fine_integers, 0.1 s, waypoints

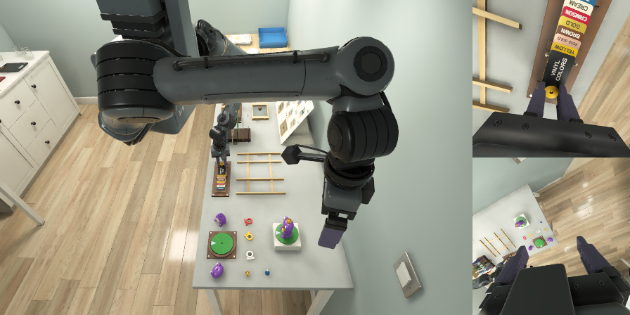R 541 -374 659, 0 0 -100, 0 -100 0, 94. L 71 233 44, 0 0 -100, -93 -36 0, 24. Base. Camera 468 -675 1109, -23 66 -72, 96 28 -5
54082,-37360,65933,-31414,-1,-3,9400,7079,23350,4405,-25924,17694,-27,2447,0,0,0

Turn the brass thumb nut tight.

54065,-37370,65895,-31415,-2,-4,9400,6952,23261,4425,-25976,17613,-24,3647,53,21,-3
